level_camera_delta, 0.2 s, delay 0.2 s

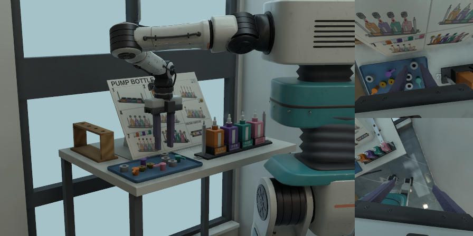R 575 44 1566, 0 100 0, 99 0 12, 128. L -47 413 1508, 0 100 -1, 78 0 63, 41. Base. Camera 465, 0 21 98, 100 0 0

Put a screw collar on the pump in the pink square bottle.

L501517500
